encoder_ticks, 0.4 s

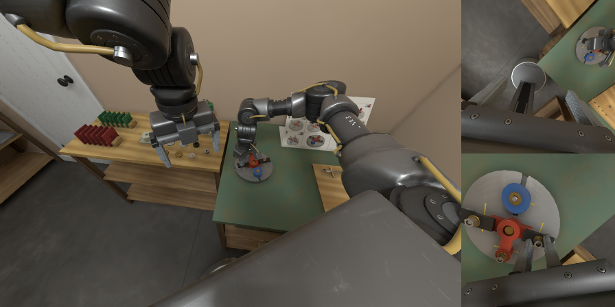R joints 84 35 -105 93 -72 -5 125, 528 -279 66, 0 0 -100, -38 93 0, 21. L joints 138 -5 -106 106 -55 40 -153, 384 -45 389, 0 0 -100, 0 -100 0, 110. Torso joints 781. Base. Camera 122 -31 674, 60 -26 -76, -40 -92 0
3008,2451,852,3101,1233,1989,3465,21,3617,1991,842,3251,1423,2505,305,110,781,0,0,2048

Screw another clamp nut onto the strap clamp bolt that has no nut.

3045,2443,786,3116,1277,2007,2959,21,3618,1991,842,3251,1423,2506,305,110,780,0,0,2048
